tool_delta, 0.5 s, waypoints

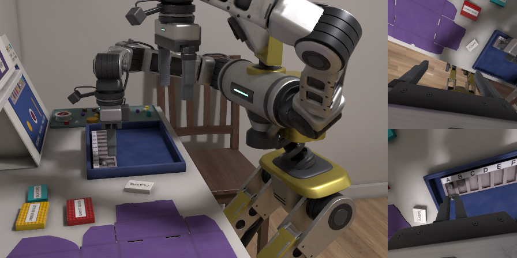R -194 404 997, 0 100 0, -21 0 98, 12. L -31 193 810, 0 100 0, -40 0 92, 110. Base. Camera 456, 1 33 95, 100 -2 0

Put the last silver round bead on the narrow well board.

R501499513500500498488 L500500500 B500500500
